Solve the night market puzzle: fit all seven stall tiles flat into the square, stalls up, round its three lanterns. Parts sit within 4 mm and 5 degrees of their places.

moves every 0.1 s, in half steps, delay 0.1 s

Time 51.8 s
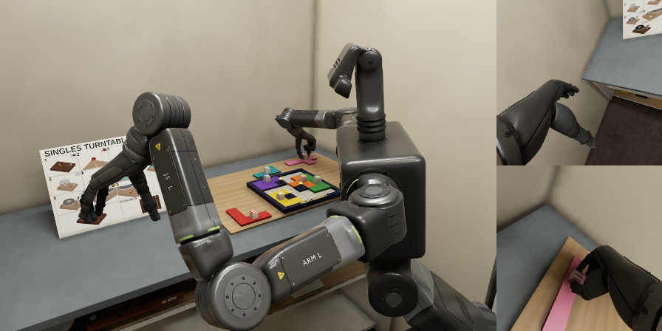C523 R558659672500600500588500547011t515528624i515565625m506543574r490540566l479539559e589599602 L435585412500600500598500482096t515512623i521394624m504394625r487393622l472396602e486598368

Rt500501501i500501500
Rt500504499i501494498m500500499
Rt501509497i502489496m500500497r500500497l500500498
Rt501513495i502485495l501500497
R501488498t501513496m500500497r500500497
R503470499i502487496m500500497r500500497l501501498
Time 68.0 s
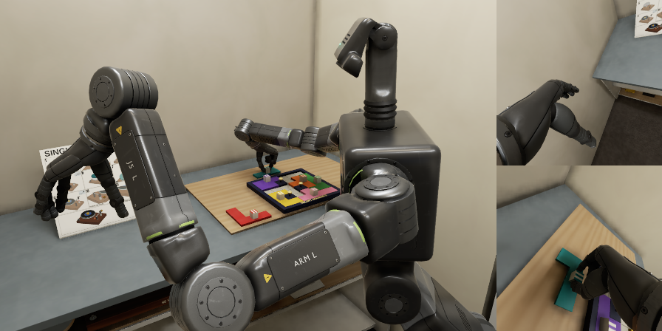C523 R513657636500600500588500548008t515530624i516561625m507544565r490541557l478541552e554610577 L427573394500600500598499482096t515512623i521394624m504394625r487393622l472396602e480586352

R503434497500496500500
R506428496500488500500m500501499r500502499
R511442493499470502500
R516464491500450500500e582464520
R521480489502432501500e610428526
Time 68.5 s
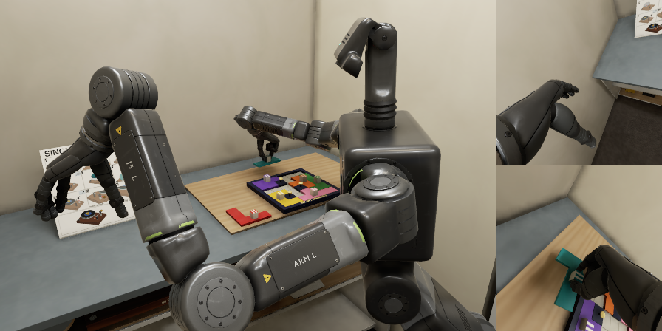C523 R514645635500600500580500560008t515530624i516562625m507544563r490543556l478542551e559605580 L427573394501600500598499482096t515512623i521394624m504394625r487393622l472396602e480586352

R522490487502424501500e614372526
R520494486500428500500
R516496485498436499500
R512496485497438501500
R518496485499430502500
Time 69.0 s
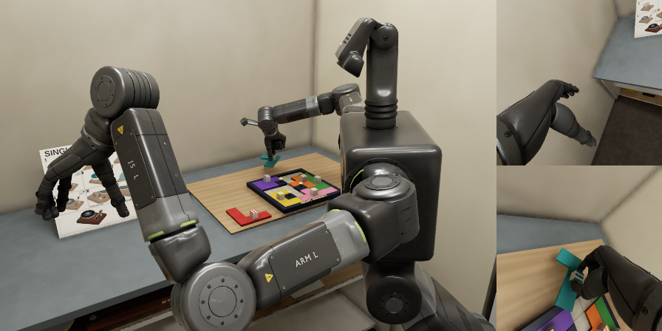C523 R519643633501600501532499595008t515530624i516562625m507545563r490543556l478542551e581575584 L427573394500600500598500482096t515512623i521394624m504394625r487393622l472396602e480586352

R525496486499420502500
R528496487499414502500
R526496486499414502500
R522496487499420502500
R520496486499426502500t502514496
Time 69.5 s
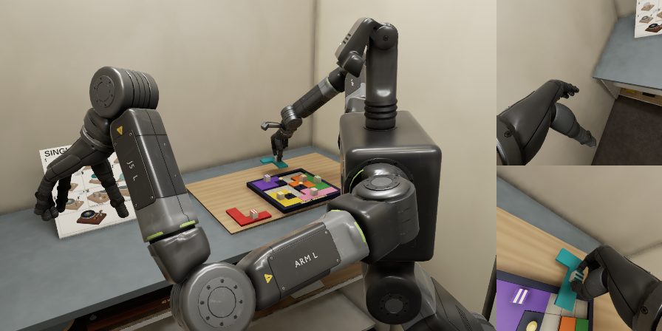C523 R525644629500600500463500593008t515530624i516562625m507545563r490543556l478542551e587547577 L427573394500600500598500482096t515512623i521394624m504394625r487393622l472396602e480586352

R517496489499434502500
R512496492501444503500e410444483
R507494492501448503500e418468491
R509498486497452501500e454492498
R515496489499442502500e471506504
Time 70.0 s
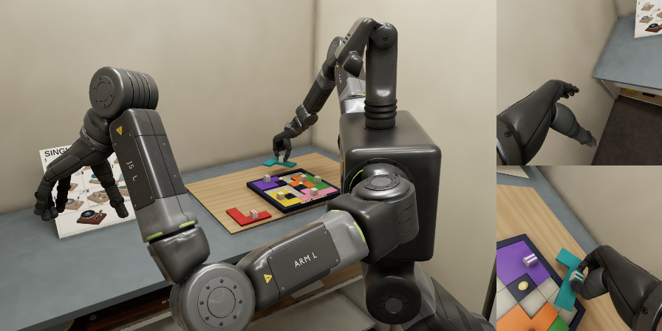C523 R529643627499600499419500558008t515530624i516562625m507545563r490543556l478542551e572535573 L427573394500600500598500482096t515512623i521394624m504394625r487393622l472396602e480586352

R520498486499426502500
R523498483499414502500
R526498482497412501500
R523498483497414501500
R523498485498416499500
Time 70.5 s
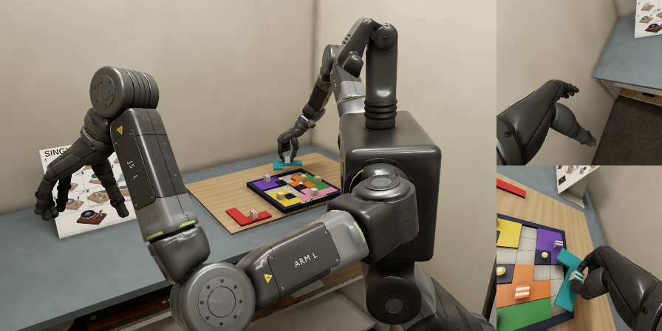C523 R534643624499600498400499499008t515530624i516562625m507545563r490543556l478542551e570540575 L427573394500600500598500482096t515512623i521394624m504394625r487393622l472396602e480586352

R518500485500428500500
R515502489500448500500
R507514492497470501500
R504528495498486499500e495532513
R501536496e496530511
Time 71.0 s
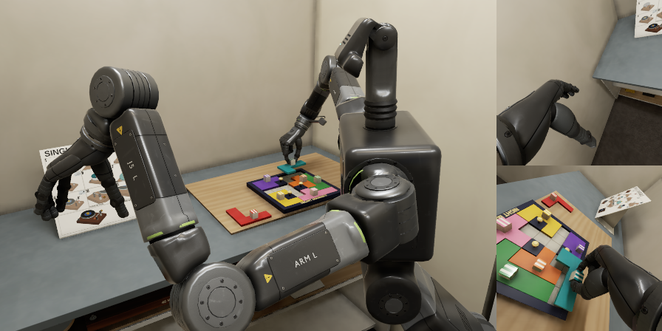C523 R538647622500600497412499452008t515530624i516562625m507545563r490543556l478542551e570551580 L427573394500600500598500482096t515512623i521394624m504394625r487393622l472396602e480586352

R501530498
R498518499
R498504499
hold
hold
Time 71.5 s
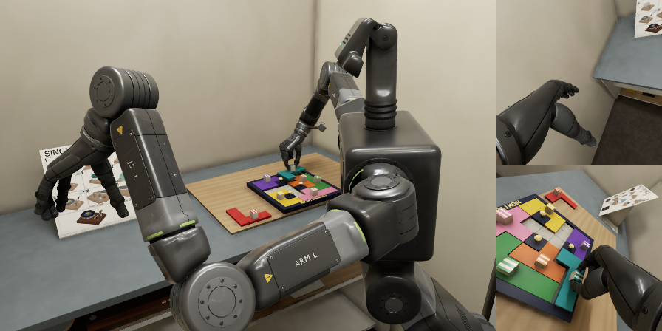C523 R538651622500600497412499452008t515530624i516562625m507545563r490543556l478542551e570554582 L427573394500600500598500482096t515512623i521394624m504394625r487393622l472396602e480586352

R502502494501502503500
R503508493502502505500
R502508494500502504500
R499504497
R501504498
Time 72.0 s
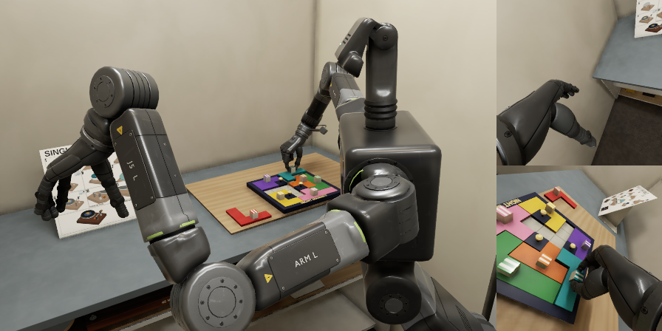C523 R538653621498600498412497453008t515530624i516562625m507545563r490543556l478542551e571555582 L427573394500600500598500482096t515512623i521394624m504394625r487393622l472396602e480586352

R501504498
R501504498
R501504498
Rt503514496i501488496
hold
